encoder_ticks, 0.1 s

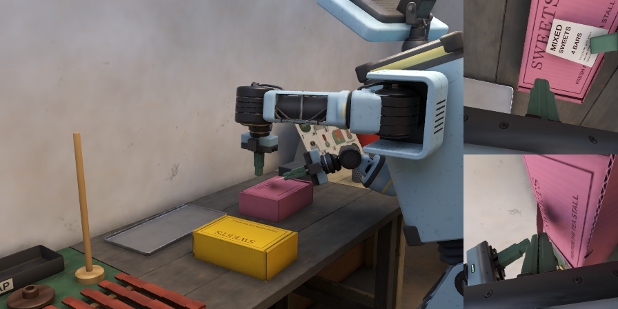R joints 15 1 -26 124 2 -48 98, 474 -33 115, 84 44 -33, -37 1 -93, 0. L joints 111 14 -100 79 91 -80 -25, 537 39 138, 3 0 -100, -100 1 -3, 0. Torso joints 459. Base. Camera -307 1321 572, 58 -78 -24, -81 -59 -2
2218,2060,1755,3454,2068,1502,3157,0,3307,2202,910,2944,3086,1143,1762,0,459,0,0,2048

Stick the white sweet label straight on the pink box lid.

2220,2062,1756,3455,2072,1501,3157,0,3308,2203,910,2945,3086,1142,1762,0,459,0,0,2048
